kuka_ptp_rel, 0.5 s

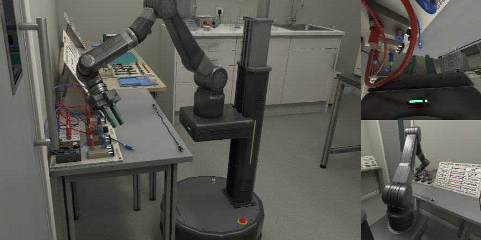R joints -22 48 66 41 82 62, 525 285 88, -41 53 -74, -79 -61 0, 23. Torso joints 364. Base. Camera 651 1490 590, -27 -89 -38, -96 28 4

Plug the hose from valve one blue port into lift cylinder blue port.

PTP_REL {A1 0.33, A2 0.67, A3 0.09, A4 0.95, A5 0.30, A6 -0.98}
